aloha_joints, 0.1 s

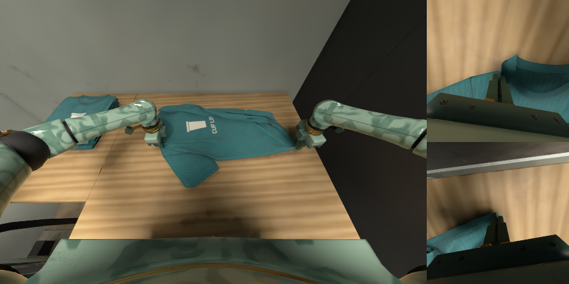R joints 78 57 -95 86 101 -80 -43, 498 -383 29, 2 -4 -100, -99 -14 -2, 3. L joints 71 40 -85 84 97 -91 -14, 514 238 18, 0 0 -100, 100 5 0, 4. Torso joints 319. Base. Head 0 55. Camera 145 0 564, 57 0 -82, 0 -100 0
[1.237, 0.693, -1.477, 1.473, 1.696, -1.588, -0.246, 0.03, 1.366, 0.993, -1.663, 1.493, 1.755, -1.401, -0.750, 0.02, 0.319, 0.000, 0.000, 0.000, 0.001, 0.958]

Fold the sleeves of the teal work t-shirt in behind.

[1.238, 0.691, -1.479, 1.474, 1.694, -1.593, -0.265, 0.01, 1.348, 1.056, -1.669, 1.584, 1.747, -1.377, -0.656, 0.00, 0.319, 0.000, 0.000, 0.000, 0.001, 0.958]
